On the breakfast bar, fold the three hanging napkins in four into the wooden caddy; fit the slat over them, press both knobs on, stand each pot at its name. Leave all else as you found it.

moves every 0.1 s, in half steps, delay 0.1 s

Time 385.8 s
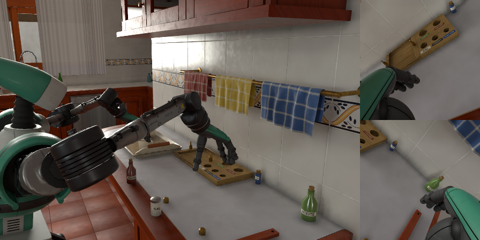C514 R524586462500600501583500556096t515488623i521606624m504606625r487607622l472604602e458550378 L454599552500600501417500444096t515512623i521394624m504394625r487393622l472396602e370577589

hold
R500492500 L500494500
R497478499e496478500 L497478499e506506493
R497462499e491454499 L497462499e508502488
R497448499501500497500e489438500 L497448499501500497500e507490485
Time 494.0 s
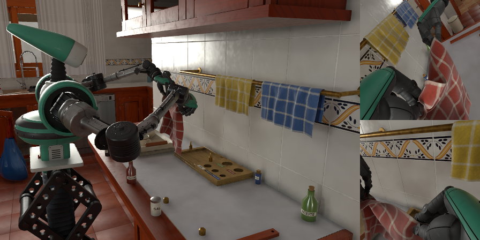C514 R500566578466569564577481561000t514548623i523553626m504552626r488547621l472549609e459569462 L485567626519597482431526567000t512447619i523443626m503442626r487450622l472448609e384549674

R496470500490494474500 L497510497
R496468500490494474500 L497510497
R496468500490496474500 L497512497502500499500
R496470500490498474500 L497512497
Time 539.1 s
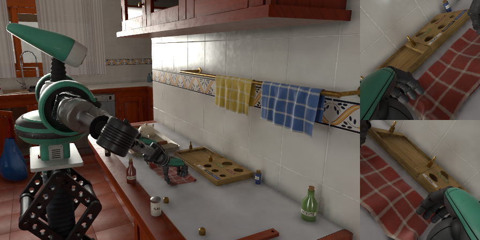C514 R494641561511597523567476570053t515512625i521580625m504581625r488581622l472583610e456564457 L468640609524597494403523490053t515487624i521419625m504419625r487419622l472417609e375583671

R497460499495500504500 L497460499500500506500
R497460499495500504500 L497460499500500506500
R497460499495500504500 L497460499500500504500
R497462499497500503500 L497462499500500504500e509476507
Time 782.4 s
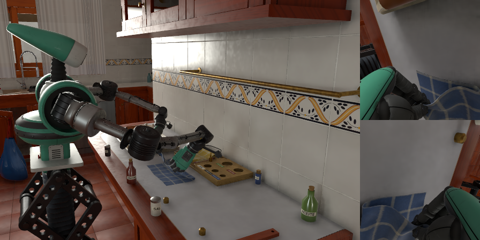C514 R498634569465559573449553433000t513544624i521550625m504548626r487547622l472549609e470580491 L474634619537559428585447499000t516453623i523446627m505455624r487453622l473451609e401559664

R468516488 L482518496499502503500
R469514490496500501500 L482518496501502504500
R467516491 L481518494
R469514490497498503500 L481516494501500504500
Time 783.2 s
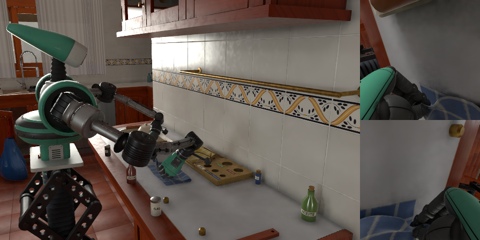C514 R486640565463561570448549430000t513544623i521550625m504548626r487547622l472549609e467582483 L466641617533561428587451499000t516453623i523446627m505455624r487453622l473451609e399562665

R493502498
hold
hold
hold
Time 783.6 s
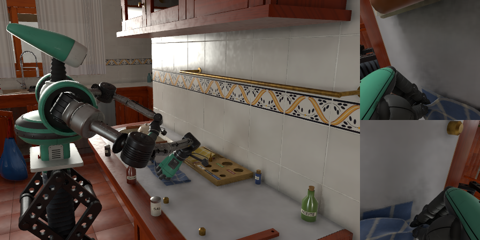C514 R483641564463562570448548430000t513544623i521550625m504548626r487547622l472549609e466582482 L465642617532561428588452499000t516453623i523446627m505455624r487453622l473451609e398562666

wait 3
Rt507535480i497478489 Li496524489
Rt506528485i498482491m501491494r500502500l500501500 Lt503474485i496521491m500504497r500498500l499499500
Rt503511495i499495497m501500497r500507500l499505500 Lt501492496i498509496m499496500r500493500l499495500
Rt502495500i500506500m501508499r500508500l500509500 Lt499508501i499499499m499489501r500494499l499493500
Rt503492501i500509501m501509500r500508500 Lt499512502i499494500m499488502r500492500l500491500
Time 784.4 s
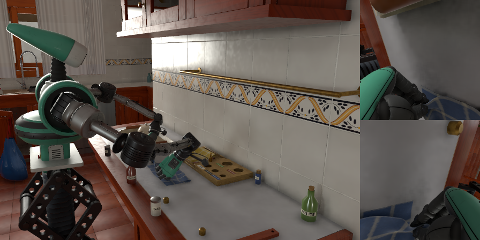C514 R484641564463561570448548430000t513544623i521551626m502549626r488549622l472551609e466582482 L465642617532561428588452499000t516452623i523445627m505454624r487451622l472449609e398562666

Rt503490502i500507500m501508500r500506500l500506500 Lt499514502i498498498m499488502r500494500
Rt502492501l501503500 Lt498513502m499490502
Rt500498500i500500499m500501500 L499498498t499503500m500498500
Rt499499500i500501500m500501500r500502500l500503500 Lt500501500i500498500m500499500r500497500l500497500e504490499
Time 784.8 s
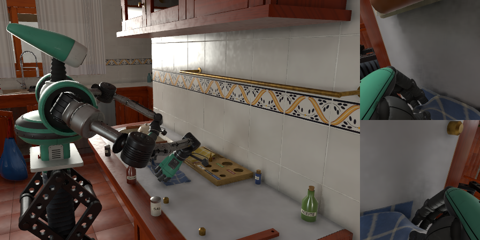C514 R484641564463562570448548430008t516535624i521559626m504559625r488558622l472559609e466582482 L465642617532561428588452499009t515465624i521442625m504441625r487443621l472441609e398562666

R500498500t499499500i500502500m500501500r500503500l500503500 Li500497501m500499500r500496500l500496500
Rm500502500l500503500 L500498500t500501500
Rt500496500i500504500m500504500r500505500l500505500 Lt500504500i500496500m500496500r500495500l500496500
R500498500l500504500 Ll500497500
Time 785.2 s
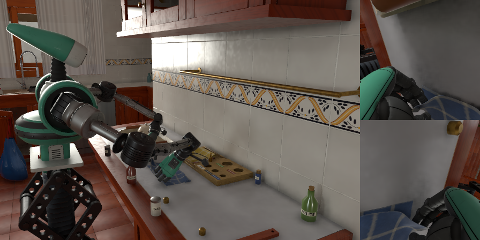C514 R484641565463561570448548430011t515534624i521560625m504560625r487560622l473562609e466582482 L465642617532561428588452498012t515466624i521440626m504439626r487439621l472437609e399561665

Rt500497500 L500498500
hold
R499498498t500496500i500504500m500504500r500503500l500503500 L500498500t500503500i500496500m500497500r500497500l500496500
Lt500503500
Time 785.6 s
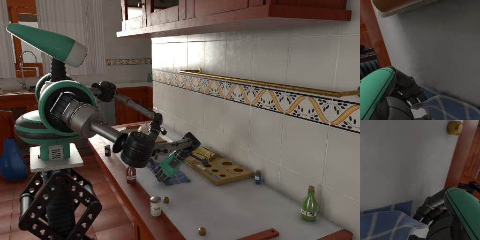C514 R484641565463561570448548430018t515530624i521563625m504564625r487564622l472566609e466582482 L465642617532561428588452499019t515470624i521437625m504436625r487436621l472434609e399561665

L500498500
R498498501r500501500
Rt500497500i500503500m500503500r500504500l500504500 L500498500t500504500i500497500m500496500r500496500l500497500
R500498500
L498498501
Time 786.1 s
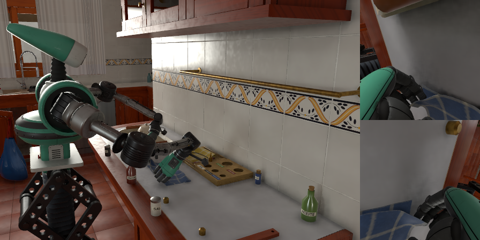C514 R483641564463562570448548430026t515526624i521568625m504568625r487568622l472570609e466582482 L465642617532561428588452499026t515473624i521432625m504433625r487432622l472430609e399561665

hold
Rt500496500i500503500m500503500r500503500l500503500 L500498500t501504500i500497500m500497500r500497500l500496500
R500498500
Li500497500
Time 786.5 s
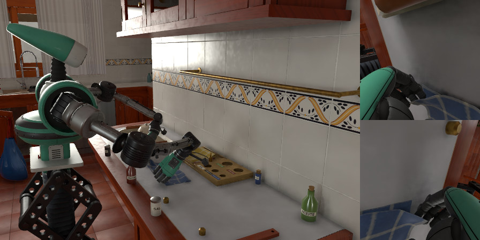C514 R484641564463562570448548430031t515524624i521570625m504570625r487571622l472573609e466582482 L465641617532561428588452499033t515477624i521430625m504429625r487429622l472427609e399561666

Lt500501500
Rt501496500i500504500m500504500r500503500l500504500 Lt500503500i500496500m500497500r500497500l500497500
L500498500i500497500
hold
Rt500499500
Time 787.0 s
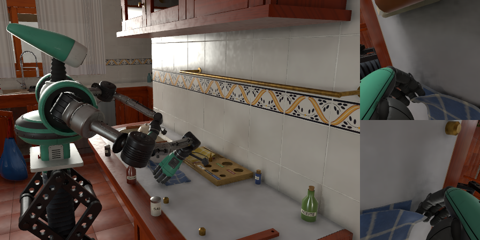C514 R484640564463561570448548430042t515518624i521575625m504575625r487575622l472578609e466582482 L465641617532561428588452499042t515481624i521425625m504425626r487424622l472422609e399561666

R500498500
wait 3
R495500498 L495498498
R490498495t500499500i500501500r500501500 L492498496t500501500i500499500m500499500r500499500l500499500
R485496493 L485498493
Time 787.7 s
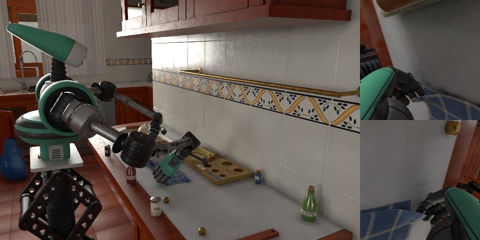C514 R483640564463562570448548430044t515517624i521576625m504576625r487576622l472579609e466582482 L464641617532561428588452499043t515482624i521424625m504424626r487424622l472421609e398561666

R481494490m500501500r500502500l500501500 L481494490t500502500i500499500m500498500r500498500l500499500
R482492487 L481492490i500499500
R487490488r500501500 L484488491t500501500
R492482490 L486482492
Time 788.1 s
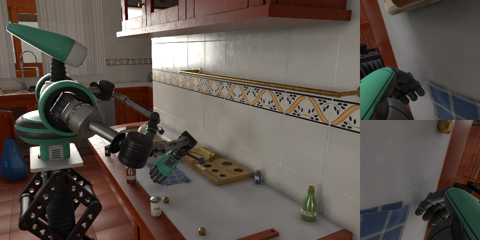C514 R480639562463562570448548430045t515517624i521577625m504577625r487578622l472580609e465581478 L461640615533561428588452499046t515484624i521423625m504422626r487422622l473420609e396560668

R495472491m500499500r500499500 L492472495t500499500i500501500m500501500r500501500
R498458490 L493458494
R500448489t500501500i500499500l500499500 L493446494i499500500l500501500
R502448489 L493450494503500501500i500501500m500501500
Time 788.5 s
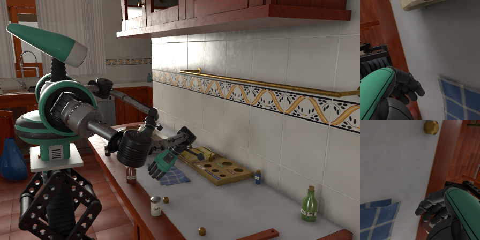C514 R479632560463562570448548430045t515516624i521577625m504577625r487577622l472580609e464579475 L459633613533561428588452499045t515483624i521423625m504423626r487422622l473420609e394557669

R503458490r500499500 L498458494t500499500r500501500
R505472490 L502472493502502499500
R507484489504498499500l500499500 L504484494501502497500m500501500l500501500
R508490488507498495500t500501500i500499500m500499500 L506490493504504494500
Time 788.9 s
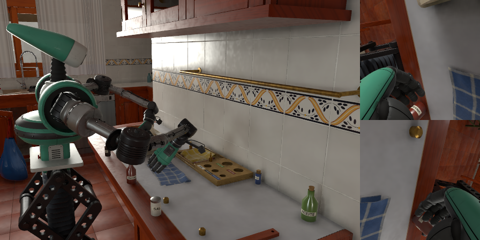C514 R480625558463562570448548430044t515517624i521576625m504576625r487577622l472579609e464576473 L459626612532562429588452498044t515482624i521424625m504424626r487423622l473421609e392553670

R508492486508498493500 L507490491506506493500r500501500
R508490486511496489500 L508490488509508490500i500501500
R508492486512494487500r500499500 L511492489513508489500m500501500
R510494486515494484500 L513492489514510486500t500499500e510478492
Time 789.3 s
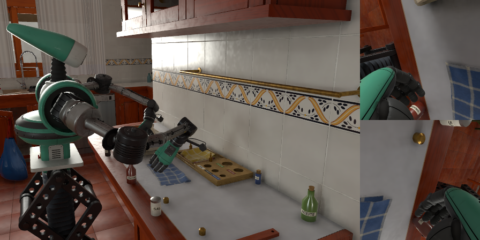C514 R481623555465559573453556432042t515518624i521575625m504575625r487576622l472578609e463574469 L461624610533564431584447491043t515482624i521425625m504425626r487424622l473422609e393551670

R510494486517494483500i500499500l500499500 L513492489515512484500t500499500r500501500l500501500e515472488
R511492483519494482500t500501500 L514492486517514483500e511474489
R511494483520492480500t499500500 L516492486519516482500
R511496483523490476500t500501500m500499500 L518492485520516480500t500499500i500501500
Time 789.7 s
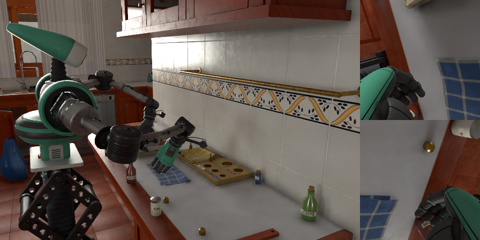C514 R484621552469554579464570438041t515518624i521575625m504575625r487576622l472577609e459571463 L464622608534568435576440477042t515482624i521425625m504425625r487425622l473423609e396546667

R512496485523490476500m500500501r500499500 L518494485522516479500t499500500i499500500l500501500
R513496484525490476500t500501500m500499500 L518494485523518476500t500495500i500502500m500502500
R513496484525490476500l500499500 L517494483523520476500t500499500i501500500m500501500r500501500
R513496484526490473500i500499500 L519494482524520478500i500501500
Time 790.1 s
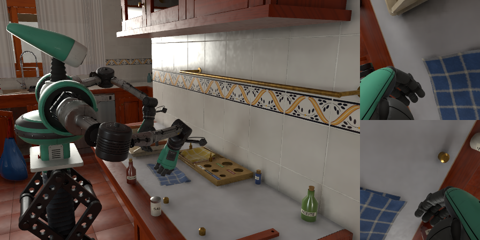C514 R487620549472544585482585450040t515519624i521575625m504575626r487575622l472577609e453567456 L468621605538572442562434458038t515479624i521426625m504426625r487425622l473423609e399541664

R512498485526490473500 L519496482524522478500t500501500e523464470
R513498484526488473500t500501500m500499500 L521496482524522478500e525446459
R513498484524488474500t500501500m500499500r500499500 L521496482524522478500t500499500m500501500l500501500e525422442
R513500484524488474500 L521498482522522479500e525418429
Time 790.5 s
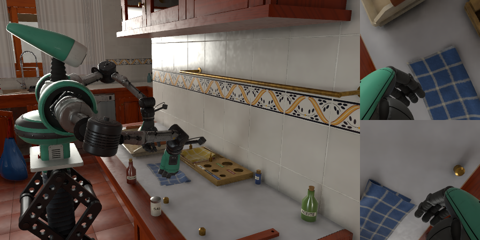C514 R489619547472533590503594466039t515519624i521574625m504574625r487575622l472576609e447561449 L472621602540575448543434438038t515480624i521427625m504427625r487426622l473424609e404534658

R512500485524488474500i500499500l500499500 L521498482520522480500r500501500e522420417
R512498487523488475500 L519498482521522482500i500501500e519432414
R512498487521490475500 L520496484522522483500i501500500l500501500e517442413
R513500489519490476500t500501500 L518498485520522486500i500501500e514458422
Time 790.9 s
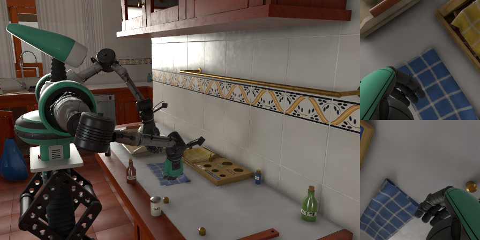C514 R492619544469523592523596484038t515520624i521573625m504573625r487574622l472576609e443557446 L477620598543577453522440423037t515479624i521427625m504427625r487427622l473424609e408518642

R513500489519490476500t500501500r500499500 L519498487517522487500r500501500e512472434
R511500489517488477500m500499500 L518500485515522490500i500501500e510490458
R511500489513488478500 L520498484514522493500t500499500e511506483
R510502492510490481500 L518500485513522495500m500501500e511518502
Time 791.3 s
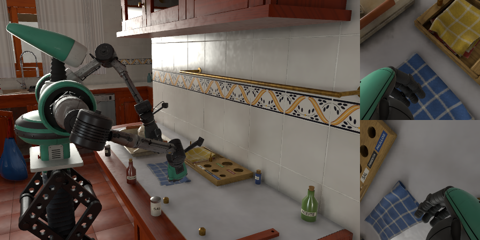C514 R494619541465517592540592498037t515521624i521573625m504573625r487573622l472576609e441555445 L481620595542579456504450414037t515479624i521428625m504427625r487427622l473425609e411511628

R510500492511490483500l500499500 L519498487513520495500l500501500e511522511
R508500493510490481500t500501500 L519498487511520496500e511524513
R508498493510490481500 L519500487511520496500e511524513
R508500493508490482500 L518502485511520496500e512526510
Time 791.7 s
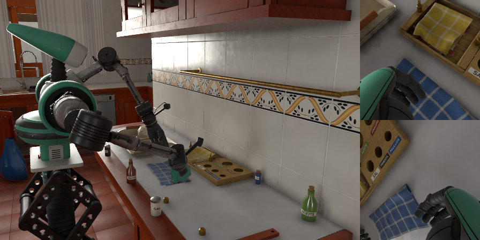C514 R496619540460515591552585508036t515521624i521573625m504573625r487573622l472575609e441556445 L485620592538582457489458410035t515478624i521428625m504428625r487428622l473426609e413516630

R508500493509490484500 L515502484511520496500r500501500e512528510
R508500493509490484500i500499500m500499500 L518502485512520498500t500499500i500501500e512528508
R510498492508490482500 L519504487512522498500i499500500e512528508
R508500493508490482500 L516506486512522498500t500495500i500502500m500502500e514534508
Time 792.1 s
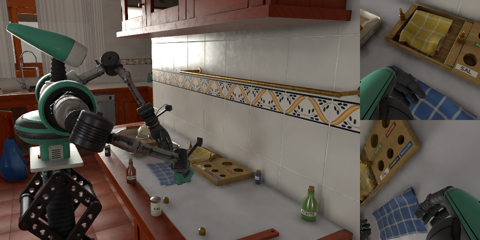C514 R498619538456515588561577518035t515521624i521572625m504572625r487573622l472575609e442556445 L488621589533585459475466409035t515478624i521428625m504428625r487428622l473426609e416521632

R509498495508490482500t500501500r500499500l501499500 L518504485513522495500t500499500i500501500m500501500e511530507
R509500495508490482500 L518508485514522497500e512532504
R508498493510492481500 L518508485512522498500l500501500e510530505
R508500493508492482500 L517508483512522498500e511532502
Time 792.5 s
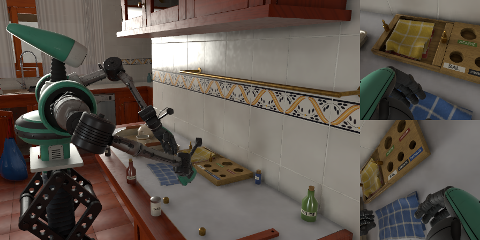C514 R500619537451516586569567527034t515522624i521572625m504572625r488572622l473574609e442558446 L492622586528588462459475412032t515476624i521429625m504430625r487429622l473426609e418528633

R506502493508490482500t500501500i500499500 L516510486515522499500r500501500e511532500
R507498495508490480500 L516508486515524499500e512534498
R507500495508490480500 L518510485515524499500e509534501
R507498495506490483500 L517512483513524500500e510536498
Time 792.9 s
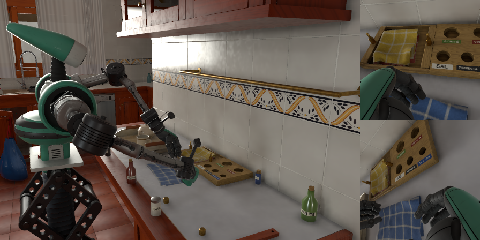C514 R501619535448518584576555535033t516523624i521571625m504572625r488572622l473574609e443559446 L495624583522592467445484418032t515477624i521429625m504430625r487429621l473427609e421535633

R507498495506490483500r500499500e505504502 L517512483513524500500l500501500e510536498
R509500495508490480500m500499500e504512505 L517512483515526501500t500499500i500501500m500501500e507538495
R509498495508490480500e499518503 L517512483515526501500e506538493
R504500494506490481500e496522501 L517514483515526501500e508536493
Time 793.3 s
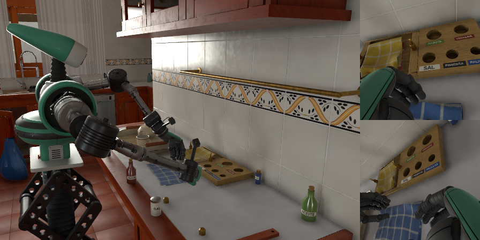C514 R503619534444521580579542544033t516523624i521571625m504571625r488571622l473574609e444561447 L499627580516595474431492428032t515476624i521430625m504430625r487429621l473428609e423542632

R505496496505490479500l500499500 L517512483515526501500r500501500e508536488
R505498496505490479500 L515516484516528503500e507536489
R506498498507490478500 L517514483517528504500e507534485
R507498497505490479500 L517516483517528504500e506534483
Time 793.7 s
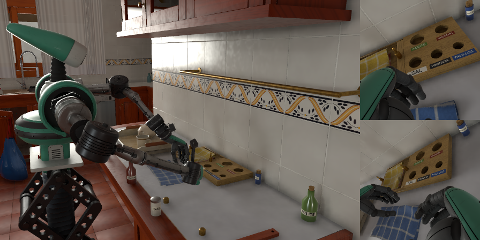C514 R504619533442527577581529551033t516523624i521571625m504571625r488571622l473573609e444564448 L502631577509598483418498443031t515476624i521430625m504430625r487430621l473428609e424550630

R506498498505488479500 L517518483517528504500l500501500e506534481
R505496496505488479500t499501500i500499500m500499500 L517518483517528506500t500499500i500501500m500501500e507534474
R503498497503490480500 L515516484517526506500e505534474
R504498499502494482500 L510512486512520504500e505528479
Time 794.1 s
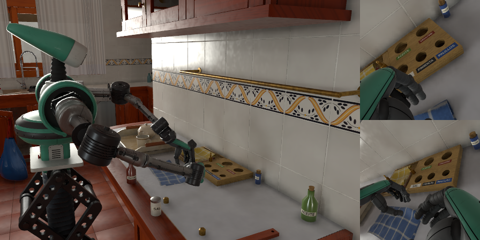C514 R505619532441533574580514558032t515523624i521570625m504570625r488571622l473573609e445567449 L506634573502600495408500461030t515476624i521431625m504431625r487430621l473428609e426557626

R503498501502496489500 L507508491507514502500e502520489
L503502497504506500500e500510494
hold
hold
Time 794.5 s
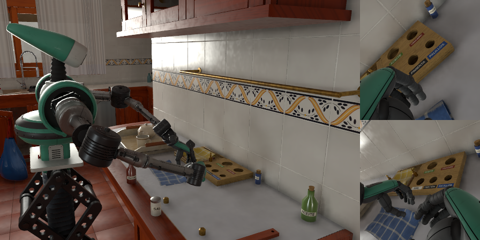C514 R505619532442537572579508560031t515524624i521570625m504570625r488571622l473573609e445568449 L507636572500600500405500468029t515475624i521431625m504431625r487430621l473428609e426561623

L500502500
hold
hold
L500506500
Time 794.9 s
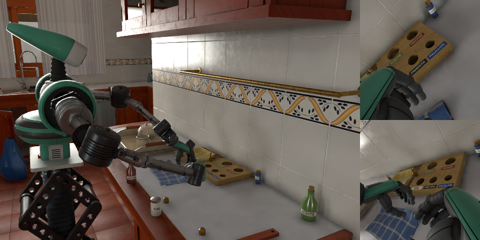C514 R505619532442536572579508560031t515524624i521570625m504570625r488571622l473573609e445568449 L507636572500600500405500468029t515475624i521431625m504431625r487430621l473428609e426562623

L500514500r500501500e498520501
L502528499e495536498
L503536501e493544494
L502534499e493538492
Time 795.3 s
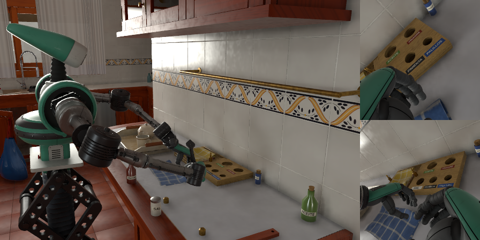C514 R505619532442536572580508560031t515524624i521570625m504570625r488571622l473573609e445568449 L507640572500600500405500468029t515475624i521431625m504431625r487431621l473428609e426565622

L500530500e493532494
L499524498e496526495
L500518500e495520498
L500510500e496518500
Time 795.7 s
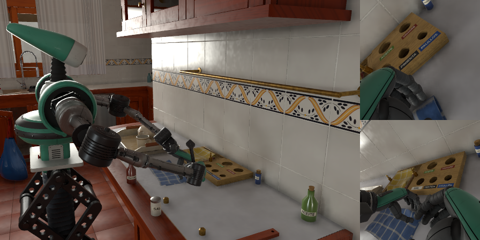C514 R505619532442536572579508560031t515524624i521570625m504570625r488571622l473573609e445568449 L507646572500600500405500468029t515475624i521431625m504431625r487431621l473428609e424572621

Le494514502
hold
hold
L500502500
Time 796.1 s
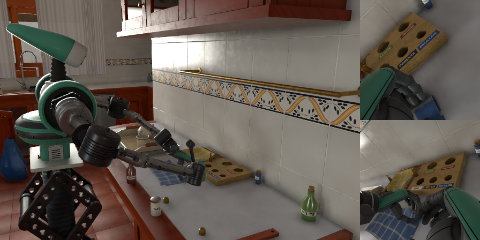C514 R505619532442536572579508560031t515524624i521570625m504570625r488571622l473573609e445568449 L507647572500600500405500469029t515475624i521431625m504431625r487431621l473428609e424575621

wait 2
L500504500t499499500
R500500500 L500508500t500497500i500502500m500502500r500502500l500502500e496512500
L498508501t500495499r500505500l500506500e494518500
L496508501t502485496i500507498m500504498r500505500e493518503
L496508501t503474491i500513496m500507497r500504500l500505500e491514505
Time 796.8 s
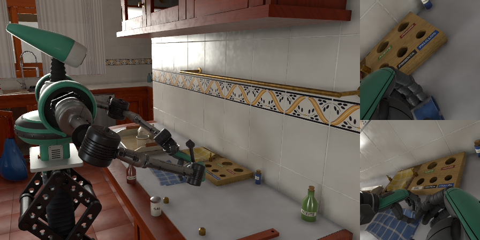C514 R505619532442536572579508560031t515524624i521570625m504570625r488571622l473573609e445568449 L507647571500600500405500469026t515474624i521433625m504433625r487433621l473431609e423577621

L496506501t504468487i499517495m500509497e493514505
L496502500t503475488i499514495m501508498r500502500l500502500e494514502
L493502498t503481491i499513496m501506499r500503500l500503500e494514502
L494502500t503481490i500515495m500506499r500504500l500504500e493514503
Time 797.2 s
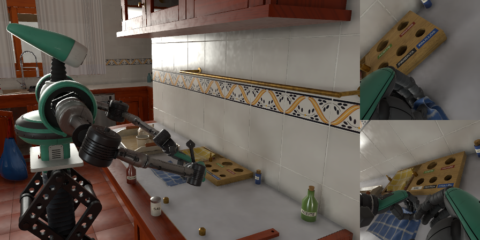C514 R505619532442536572579508560031t515524624i521570625m504570625r488571622l473573609e445568449 L506648571500600500405500469000t516454619i520440623m504440623r487437621l473436609e422580621

L494502500t503480490m500506499e494514502
L494504500t503479489i500518494m500507498r500503500l500503500
L495504498m500507497r500503500l500503500
L495504498t502478488i498520493m500507498r500503500l500503500
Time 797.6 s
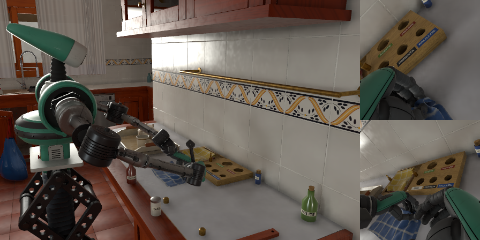C514 R505619532442536572579508560031t515524624i521570625m504570625r488571622l473573609e445568449 L505647571500600500405500468000t517453619i522440624m504443623r487441621l473440609e421582622

L492504496t502477487r500503500l500503500e494512500
Li498521492m501506498r500503500
L494504500t503476486l500502500
Li498522491m501507497r500502500l500502500
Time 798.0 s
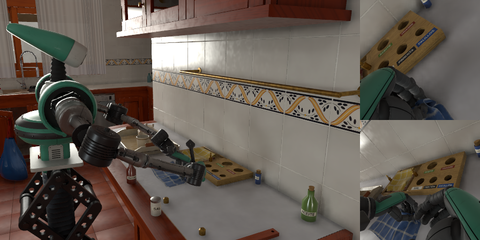C514 R505619532442536572580508560031t515524624i521570625m504570625r488571622l473573609e445568449 L504647571501600500405501469000t517453620i522440625m504446623r487445622l473443609e420583622

Lt501475486
Lr500501500
Lr500501500l500501500
hold
L500506500t501475485i494522491
hold
